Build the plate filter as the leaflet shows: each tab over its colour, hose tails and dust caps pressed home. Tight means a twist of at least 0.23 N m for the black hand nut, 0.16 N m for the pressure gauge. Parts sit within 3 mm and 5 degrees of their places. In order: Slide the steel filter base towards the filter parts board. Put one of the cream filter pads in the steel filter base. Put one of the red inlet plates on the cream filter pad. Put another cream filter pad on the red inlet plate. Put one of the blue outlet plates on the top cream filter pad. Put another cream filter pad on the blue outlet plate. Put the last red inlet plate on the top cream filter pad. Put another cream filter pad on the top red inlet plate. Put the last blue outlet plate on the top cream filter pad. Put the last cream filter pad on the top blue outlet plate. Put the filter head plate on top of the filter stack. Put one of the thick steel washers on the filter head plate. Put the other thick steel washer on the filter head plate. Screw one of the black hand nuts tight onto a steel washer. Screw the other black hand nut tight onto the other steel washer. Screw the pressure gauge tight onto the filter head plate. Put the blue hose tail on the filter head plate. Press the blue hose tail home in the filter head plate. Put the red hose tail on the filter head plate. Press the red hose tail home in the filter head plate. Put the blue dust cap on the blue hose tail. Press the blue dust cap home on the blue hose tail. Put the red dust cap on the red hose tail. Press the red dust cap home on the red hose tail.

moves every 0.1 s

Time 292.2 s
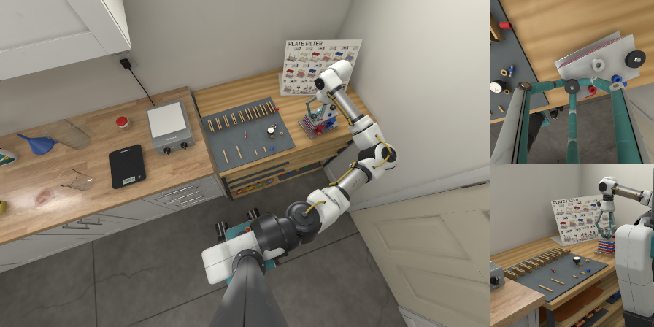C569 R589716402500600499589499454025t500481699i517509699m486510699e616659315

hold
hold
hold
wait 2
R499498499500500500500
Rt500514495i487488494m514486493
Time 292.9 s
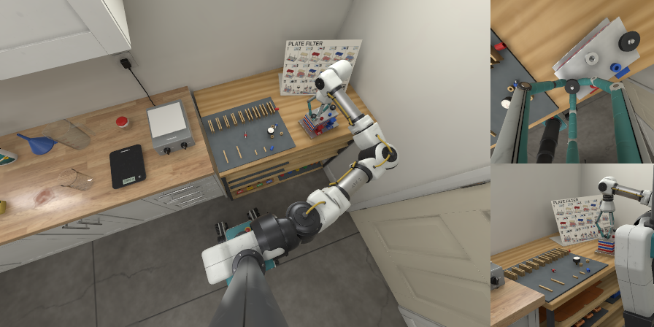C569 R589716402500600499574499432025t500481699i518509699m486510699e616659315

hold
Rt500512496i487488495
R499498498500500500500
hold
R499498499
Rm512486494
Ri488490495m512487494
R499498500501495500500t500506499i494495498m506494498
R499498500501489501500t500499500i501500500m501500500
R498498501501476501500i501500500m499500500
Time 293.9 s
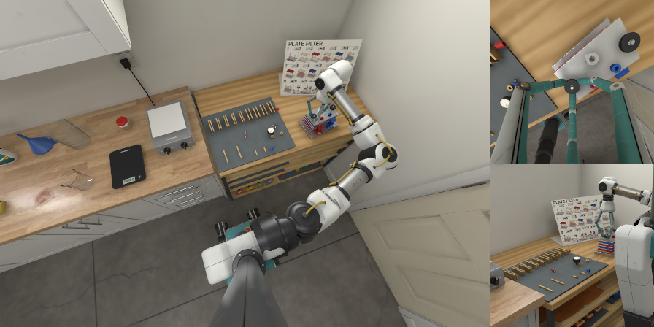C569 R590716402500600499576499435027t500479699i518509699m485510699e616659315

R498498501501463501500t500498500i502500500m499501500
R498498500500449500500t500498500i502500500m499501499
R499498499500437500500t500496500i502501500m499501499
R500498498500429500500t500499500i502501500
R500499498500425500500
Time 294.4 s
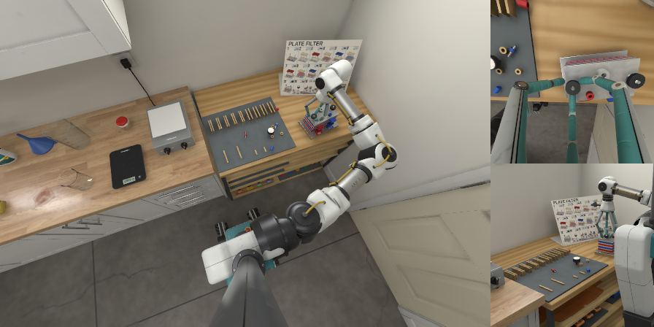C569 R589716402500600500599500485034t500475699i521510699m481511699e616659315

R500499498501423500500
R499499498500423500500m501500500
R499498499500422500500t500499500i500501500m498501500e499499501
R499498499500422500500
R499498499500422500500
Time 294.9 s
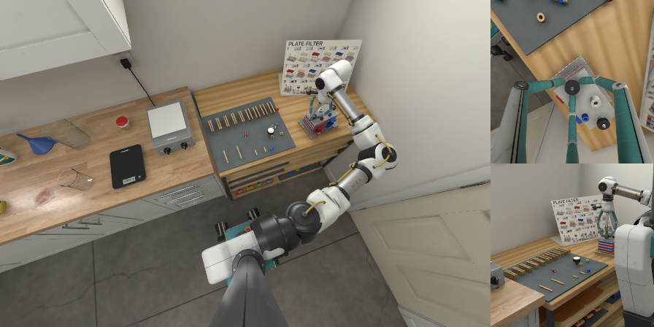C569 R590716402500600500556500583036t500476699i522511699m480512699e616659315

R499498498500422500500m498501500
R500498498500422500500t500499500i501501500
R499499499500422500500
R499499499500423500500i500501500
R499499499500423500500e499498502
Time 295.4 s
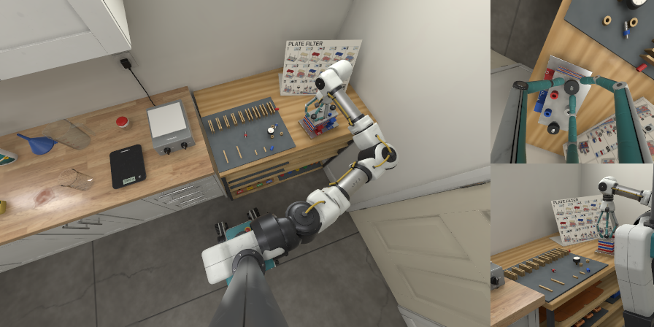C569 R589716402500600500457500590039t500475699i523512699m478513699e616659315

R499498498500422500500
R500498498500422500500
R500498498500422500500
R500498498500422500500
R499498499500422500500
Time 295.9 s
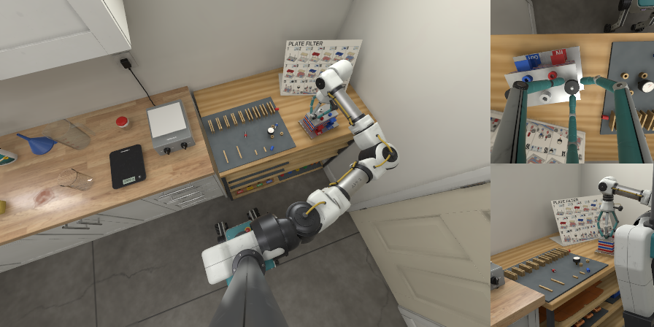C569 R590716402500600500400500509039t500475699i522513699m478513699e616659315

R499498499500422500500
R499499499501423500500
R499499498501423500500
R499498498501422500500
R499498498500422500500e499498502
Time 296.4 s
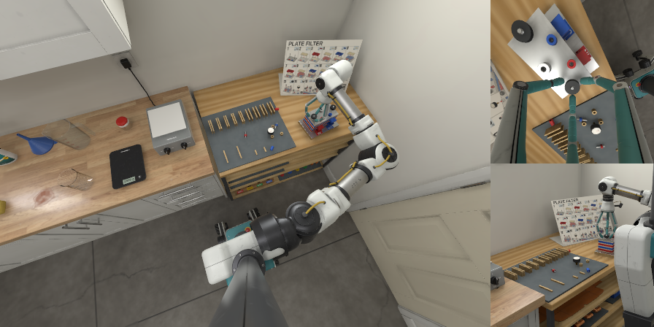C569 R590716402500600500441500419039t500475699i522513699m478513699e616659315

R499498499500422500500
R499498499500423500500
R499498499500437500500
R499498498500459500500
hold
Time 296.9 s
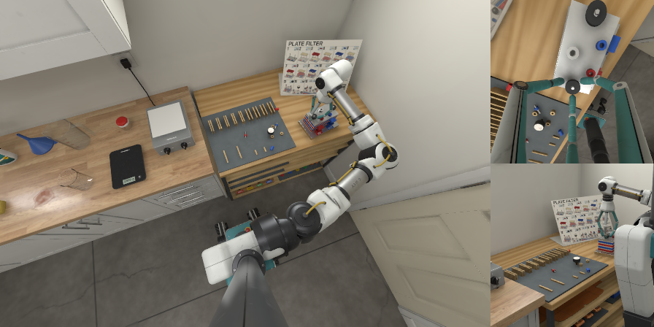C569 R590716402500600500528500404039t500475699i522513699m478513699e616658315

hold
hold
hold
Rt500499500m499500500
R500499499501503500500t500505500i496498500m504497500
R500499499501508500500t500509500m508495500
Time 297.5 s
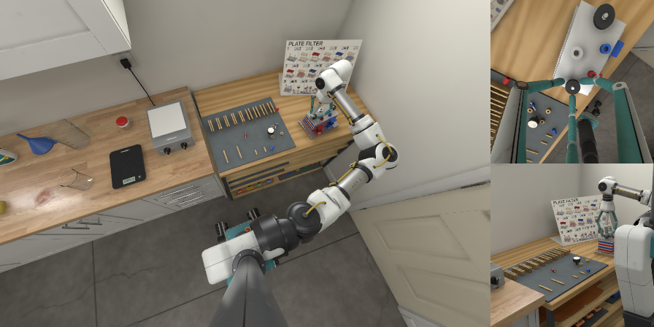C569 R590716402500600500533500406033t500477699i520512699m480512699e616658315

R500499499500522500500t500504500i496498500m503498500
R499498498500537500500t500499500i496498500m503498500
R499498498500552500500t500502499i497499499
R498498498500563500500t500507498i491496497m509494497
R499498499500569500500t500511497i487493495m513491495
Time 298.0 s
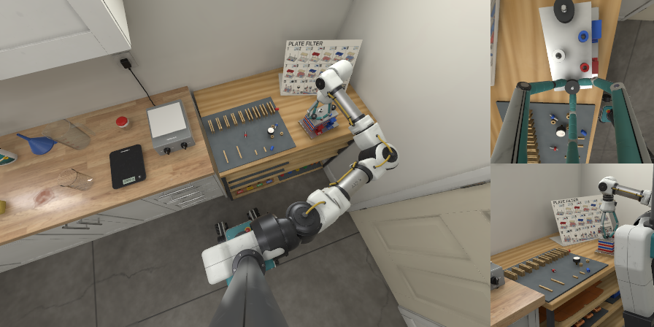C569 R590716402500600500477500403026t500480699i518510699m484511699e616659315

R499499499500572500500i489494496m511492496e499499502
R499498499500572500500m510492496
R499498498500573500500i489493496m510491496
R499498498500573500500i488493496
R499498498500573500500
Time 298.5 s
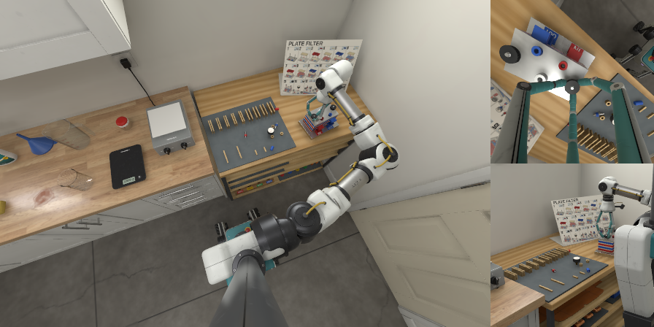C569 R590716402500600500411500454026t500481699i517509699m485511699e616658314

R499498498500573500500t500511497m511491496
R499498498500573500500
R499498498500573500500i488493496m512490495
R499498498500573500500t500512497i487493496e499498502
R499498498500573500500m513490495
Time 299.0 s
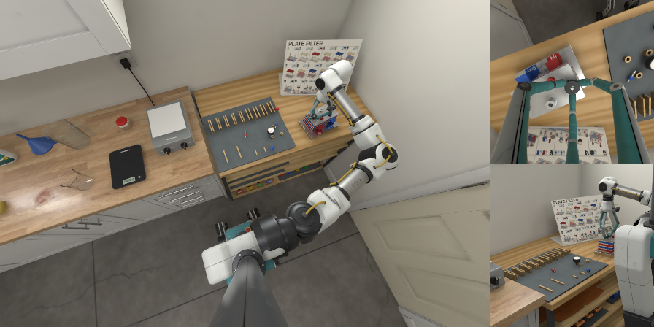C569 R590716402500600500417500556025t500481699i516510699m484510699e616659314

R499498498500573500500
R499498498500573500500t500514496i486491495m516489494
R499498498500573500500
R498498498500573500500
R498498498500573500500
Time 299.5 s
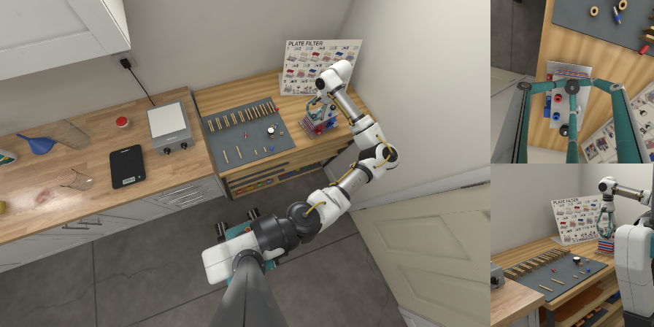C569 R590716402500600500500500600025t500481699i516510699m484511699e616659314

R498498499500573500500
R498498499501573500500
R498498499501574500500
R498498499501574500500e500499500
R498498499500573500500
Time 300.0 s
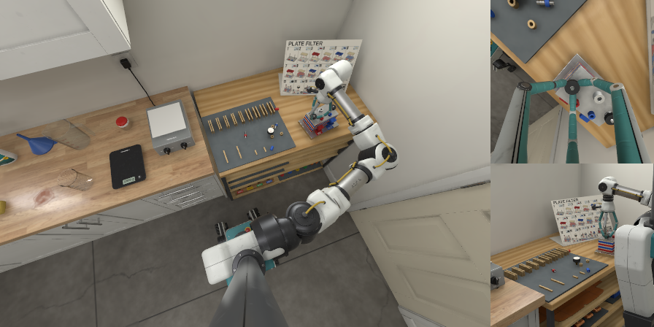C569 R590716402500600500577500564025t500481699i516510699m484511699e616659315

R498498499500573500500
R498498499500573500500
R498498499501573500500i487489495m515487494
R499498499501573500500
R499498499501570500500
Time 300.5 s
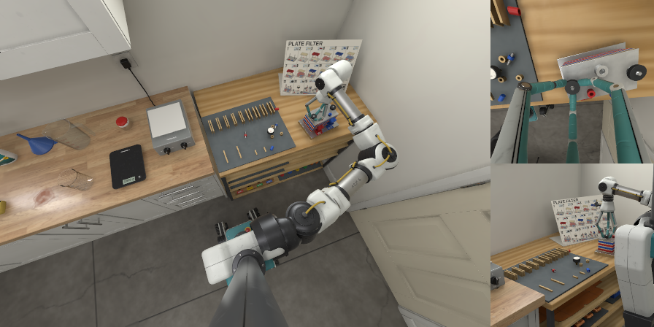C569 R589716402500600500593500464025t500482699i517510699m485511699e616659315

R499498499500552500500
hold
R499498499500513500500
hold
hold
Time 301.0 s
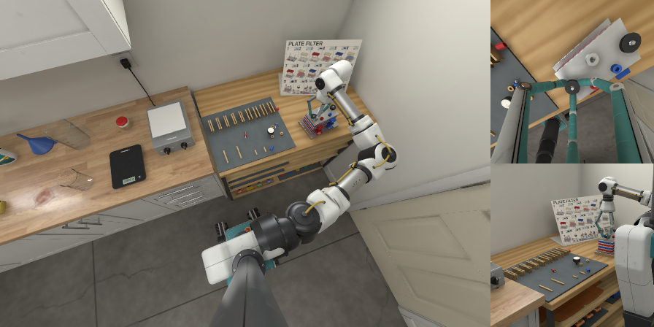C569 R590716402500600500574500433025t500482699i517510699m485511699e616659315

hold
R499498499500493500500t500510497i489492496m511490495
R499498499500485500500t500503499i496497499m504497499
R499498499500471500500t500499500i501500500m500501500e499498502
R499498499501458500500t500499500i502500500m499501500
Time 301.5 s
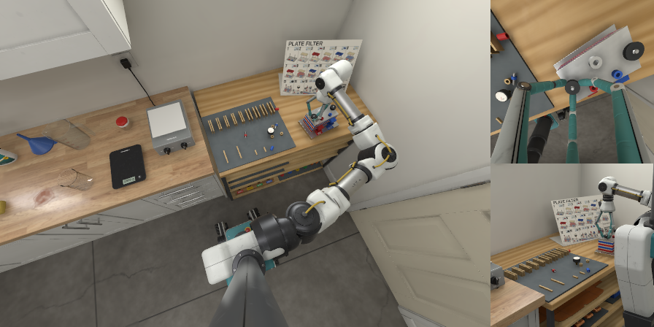C569 R590716402500600499585500447028t500480699i518512699m483512699e616659315

R499498499501444500500t500498500i502500500m499501500
R499499499501434500500t500498500i502500500m499501500
R499499498500427500500t500496500i503501500m497502500
R499499498500424500500
R499498498500423500500t500499500
